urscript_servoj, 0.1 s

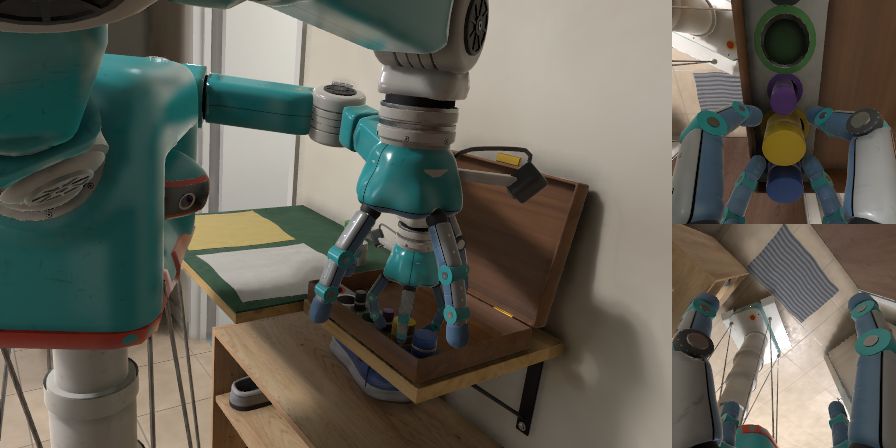R joints 122 91 -107 126 -65 82 25, 342 -332 240, -1 -1 -100, -90 -43 1, 126, tips 0 -73 123, 72 0 123, 0 72 123, -72 0 123. L joints 89 17 -84 77 -89 81 148, 447 -14 52, -1 3 -100, 33 94 2, 53, tips 0 34 122, 33 0 123, 0 -32 123, -32 0 123. Torso joints 481. Base. Camera 226 -760 427, 14 95 -29, 99 -12 8
servoj([2.1255, 1.5930, -1.8731, 2.1983, -1.1376, 1.4386, 0.4445]) # right
rq_move(0) # right
set_thumb([0.000, -0.073, 0.123]) # right
set_index([0.072, 0.000, 0.123]) # right
set_middle([0.000, 0.072, 0.123]) # right
set_ring([-0.072, 0.000, 0.123]) # right
servoj([1.5548, 0.2946, -1.4655, 1.3363, -1.5526, 1.4053, 2.5747]) # left
rq_move(148) # left
set_thumb([0.000, 0.034, 0.122]) # left
set_index([0.033, 0.000, 0.123]) # left
set_middle([0.000, -0.032, 0.123]) # left
set_ring([-0.032, 0.000, 0.123]) # left
set_torso([0.481])
set_base([0.000, 0.000, 0.0000])

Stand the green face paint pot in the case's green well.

rq_move(134) # left
set_thumb([0.000, 0.037, 0.123]) # left
set_index([0.036, 0.000, 0.123]) # left
set_middle([0.000, -0.037, 0.124]) # left
set_ring([-0.036, 0.000, 0.123]) # left
set_base([0.000, 0.000, 0.0001])
